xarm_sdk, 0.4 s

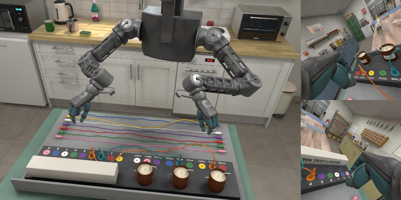R 684 -253 179, 29 -14 -95, 82 -48 32, 10, tips 15 29 125, 15 64 126, 6 43 74, -10 40 66. L 566 304 177, 20 18 -96, -66 -70 -27, 9, tips 15 -29 124, 15 -64 125, 6 -43 75, -10 -40 66. Base. Camera 1387 269 899, -78 -21 -59, -28 96 3
right.set_servo_cartesian([683.9, -253.3, 179.1, 161.2, -1.3, 60.2])
right.set_gripper_position(85)
right.move_thumb(14.7, 29.2, 124.5)
right.move_index(15.3, 64.2, 125.7)
right.move_middle(6.4, 43.3, 73.9)
right.move_ring(-9.9, 40.3, 66.0)
left.set_servo_cartesian([565.9, 303.8, 177.3, -164.3, -1.0, -43.6])
left.set_gripper_position(82)
left.move_thumb(14.6, -29.4, 124.4)
left.move_index(15.1, -64.1, 125.4)
left.move_middle(6.3, -43.4, 74.6)
left.move_ring(-9.9, -40.4, 66.1)
base.move(0.0, 0.0, 0.0)

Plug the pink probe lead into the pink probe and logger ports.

right.set_servo_cartesian([672.2, -310.6, 162.7, 161.3, 14.7, 68.0])
right.set_gripper_position(86)
right.move_thumb(14.8, 28.8, 124.5)
right.move_index(15.0, 65.0, 125.8)
right.move_ring(-10.0, 40.5, 65.2)
left.set_servo_cartesian([532.9, 340.3, 157.2, -164.5, 14.6, -50.0])
left.set_gripper_position(83)
left.move_thumb(14.6, -29.2, 124.5)
left.move_index(14.8, -64.5, 125.4)
left.move_middle(6.2, -43.2, 74.9)
left.move_ring(-9.9, -40.4, 66.2)
base.move(-0.1, 0.0, 0.0)
